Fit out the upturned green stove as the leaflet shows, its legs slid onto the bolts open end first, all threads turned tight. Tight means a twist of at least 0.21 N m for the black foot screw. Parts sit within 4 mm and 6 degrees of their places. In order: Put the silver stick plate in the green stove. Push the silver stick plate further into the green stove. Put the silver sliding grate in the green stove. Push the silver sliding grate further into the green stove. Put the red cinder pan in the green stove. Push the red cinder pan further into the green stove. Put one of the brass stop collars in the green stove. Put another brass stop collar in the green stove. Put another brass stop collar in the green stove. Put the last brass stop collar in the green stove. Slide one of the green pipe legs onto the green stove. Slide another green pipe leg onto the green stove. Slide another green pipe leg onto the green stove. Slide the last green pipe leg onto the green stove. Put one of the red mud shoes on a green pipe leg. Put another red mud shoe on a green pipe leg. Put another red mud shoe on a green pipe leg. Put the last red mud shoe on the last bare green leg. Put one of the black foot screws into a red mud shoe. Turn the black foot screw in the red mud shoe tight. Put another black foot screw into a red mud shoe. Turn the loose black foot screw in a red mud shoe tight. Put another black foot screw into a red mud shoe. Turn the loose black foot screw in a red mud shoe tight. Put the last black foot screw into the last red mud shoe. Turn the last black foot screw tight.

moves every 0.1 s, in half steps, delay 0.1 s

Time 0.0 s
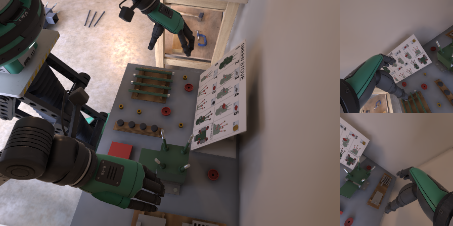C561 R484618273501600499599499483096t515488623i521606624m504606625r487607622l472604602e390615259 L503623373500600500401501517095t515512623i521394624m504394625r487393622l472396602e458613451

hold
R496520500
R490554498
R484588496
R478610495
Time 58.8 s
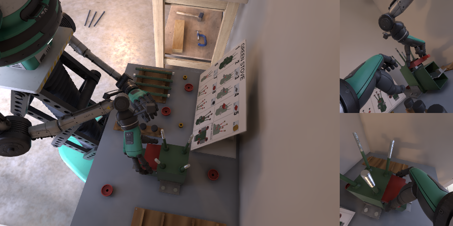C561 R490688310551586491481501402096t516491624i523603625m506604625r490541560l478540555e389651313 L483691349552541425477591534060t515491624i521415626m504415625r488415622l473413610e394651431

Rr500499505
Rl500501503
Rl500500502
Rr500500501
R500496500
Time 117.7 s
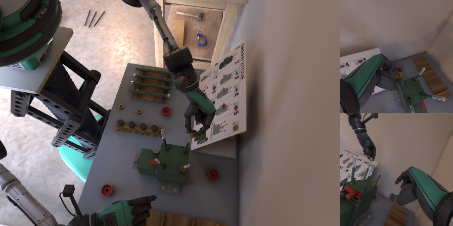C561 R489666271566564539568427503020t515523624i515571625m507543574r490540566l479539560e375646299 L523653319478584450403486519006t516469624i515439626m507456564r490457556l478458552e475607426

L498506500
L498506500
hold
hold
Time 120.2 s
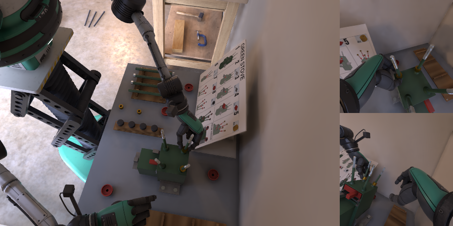C561 R489666271566564539568427503020t515523624i515571625m507543574r490540566l479539560e375646299 L519679316478584450403486519007t515469624i515439626m507455564r489457557l478458552e469617420

Lt500501500i500499500
Lt500502500i500498500
Lt500503500i500498500
Lt500506500i500493500m500500502r500501501l500501501
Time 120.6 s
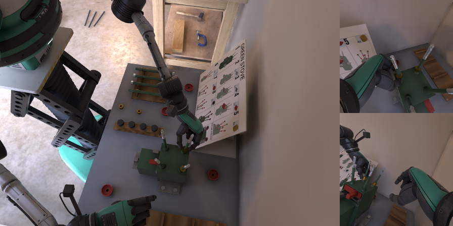C561 R489666271566564539568427503020t515523624i515571625m507543574r490540566l479539560e375646299 L519679316478584450403486519010t515471624i515437626m507455564r489457557l478458552e469617420

Lt500506500i500492500m500502504r500502503l500500503
Lt500504500m500503505r500501503l501502504
Lm500501507r501503504l501500503
Lm500499506r500501506l501502504
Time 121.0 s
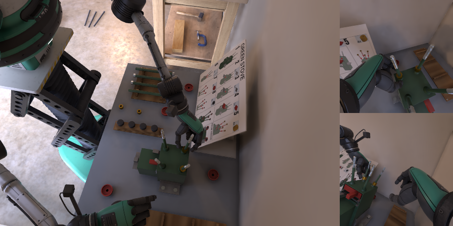C561 R489666271566564539568427503020t515523624i515571625m507543574r490540566l479539560e375646299 L519679316478584450403486519018t515477624i515429626m507458570r490459560l478460555e469617420

hold
Ll501501503
hold
Lm499500501r500500501
hold
Lm500500501
L500498502i499501499
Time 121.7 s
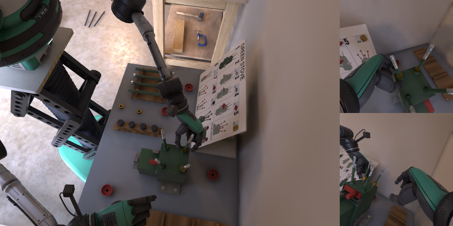C561 R489666271566564539568427503020t515523624i515571625m507543574r490540566l479539560e375646299 L519679316478584450403486519019t515477624i516429626m506457574r490460566l479461559e469617420

L504486508
L508470516i500501500
L511458526
L509452534
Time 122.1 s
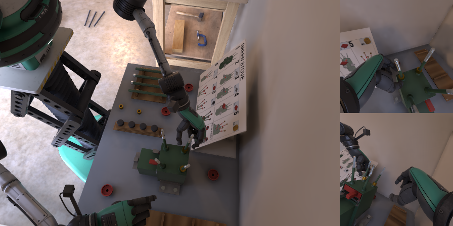C561 R489666271566564539568427503020t515523624i515571625m507543574r490540566l479539560e375646299 L520672320479584450403486519019t515477624i515429626m507457574r490460566l479461559e471615424

L497462550502504498500e516482560
L480482565502506496500
L458516573502508496500
L438546576504510496500
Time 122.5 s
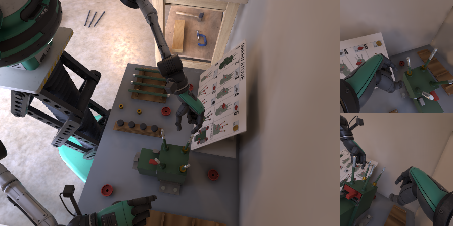C561 R489666271566564539568427503020t515523624i515571625m507543574r490540566l479539560e375646299 L516670332479585452403489522019t515477624i515429626m507457574r490460566l479461559e472614440

L430562576504510494500
L430562576504510494500e468520579
L432560576504512494500e466514575
L432560576504512494500e460514571
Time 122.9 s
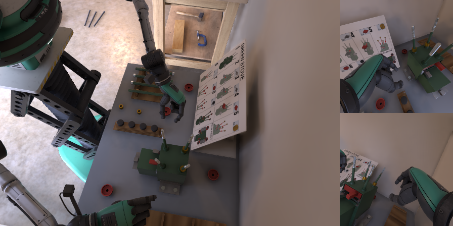C561 R489666271566564539568427503020t515523624i515571625m507543574r490540566l479539560e375646299 L501683349480588456405493529019t515477624i515429626m507457574r490460566l479461559e464619458

L430562576504510494500e456514567
L430560576504510494500
L430560576504510494500
L432560574504510494500
